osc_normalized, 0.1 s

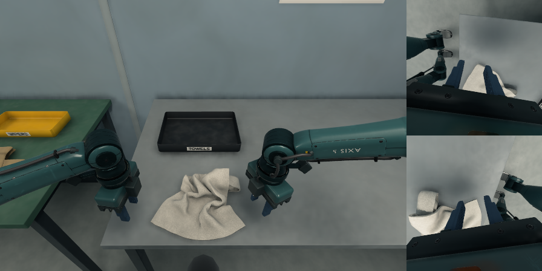R 409 -154 898, -1 0 -100, -90 -43 1, 40. L 389 192 910, -2 0 -100, 99 -13 -2, 40. Base. Head 0 40. Camera 114 0 1386, 77 0 -64, 0 -100 0

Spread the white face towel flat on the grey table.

[-0.017, 0.069, -0.047, 0.003, -0.004, 0.047, 0.28, 0.039, -0.087, -0.057, 0.011, 0.001, -0.105, 0.27, 0.000, 0.000, 0.000, 0.000, 0.000]
